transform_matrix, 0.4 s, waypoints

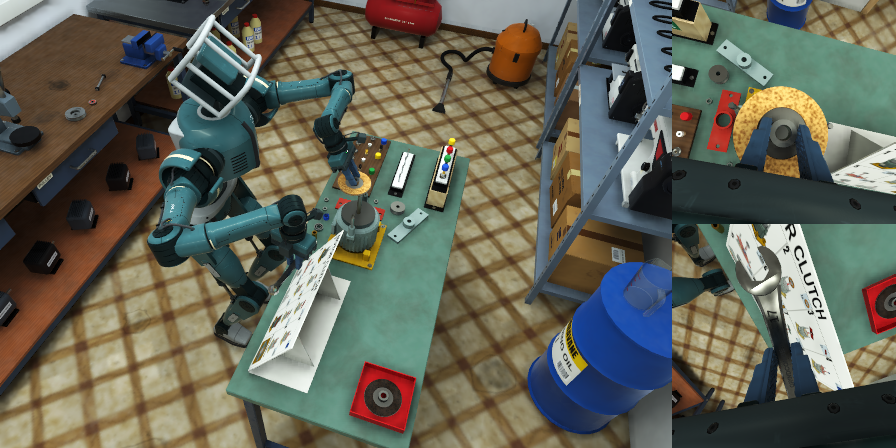R 430 -346 1101, 0 0 -100, 98 -20 0, 17. L 480 51 1077, 49 1 -87, 0 -100 -1, 29. Base. Camera 737 -1047 2150, -18 63 -76, 95 32 4
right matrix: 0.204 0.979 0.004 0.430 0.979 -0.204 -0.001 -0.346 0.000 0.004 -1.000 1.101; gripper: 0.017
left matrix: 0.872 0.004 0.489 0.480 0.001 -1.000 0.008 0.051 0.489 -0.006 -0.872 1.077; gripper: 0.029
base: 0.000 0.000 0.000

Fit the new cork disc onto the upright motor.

right gripper: 0.000
left matrix: 0.871 0.004 0.491 0.504 0.001 -1.000 0.007 0.051 0.491 -0.006 -0.871 1.072; gripper: 0.000
